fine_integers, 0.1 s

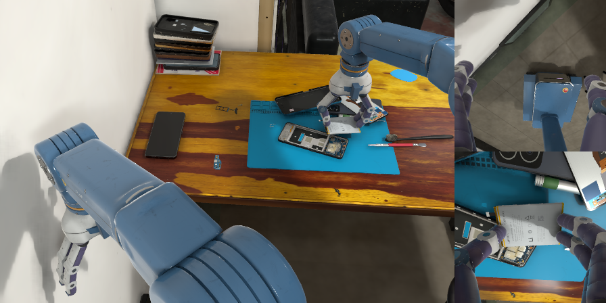R 679 -415 803, 0 -1 -100, -60 -80 1, 60, tips 0 -37 146, 12 39 147, -12 39 147. L 659 225 885, 0 0 -100, 0 -100 0, 126, tips 0 75 145, 12 -74 147, -12 -74 147. Camera 220 331 1533, 54 -45 -71, -65 -76 -1
67887,-41534,80321,29753,-9821,2,5987,0,-3748,14558,1152,3949,14685,-1152,3949,14673,65947,22488,88494,31410,-11,-60,12610,0,7515,14544,1152,-7409,14653,-1151,-7409,14653

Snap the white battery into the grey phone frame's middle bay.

68103,-40443,80468,31009,-4602,-10,4523,0,-1169,13867,1152,1945,14285,-1151,1945,14273,65946,22488,88496,31408,-11,-30,12610,0,7515,14544,1152,-7409,14653,-1152,-7409,14653
